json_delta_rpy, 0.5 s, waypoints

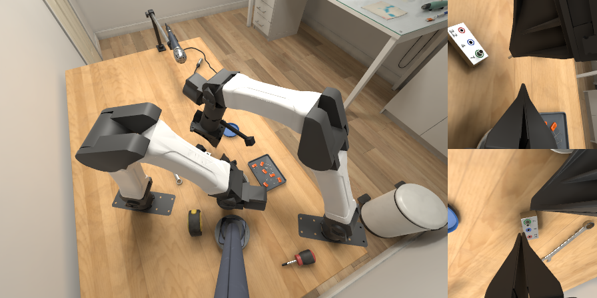R 262 92 82, -2 28 -96, -99 15 6, 2. L 228 56 74, 80 5 -60, 38 -81 44, 0. Camera -92 10 631, 53 8 -85, 15 -99 0

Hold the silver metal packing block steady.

{"right": {"position": {"x": 1.0, "y": 68.6, "z": -27.0}, "rotation": {"roll": -0.6, "pitch": -4.4, "yaw": -1.3}, "grip": 0.00}, "left": {"position": {"x": 3.6, "y": 70.4, "z": -21.5}, "rotation": {"roll": -17.7, "pitch": 4.2, "yaw": 11.4}}}
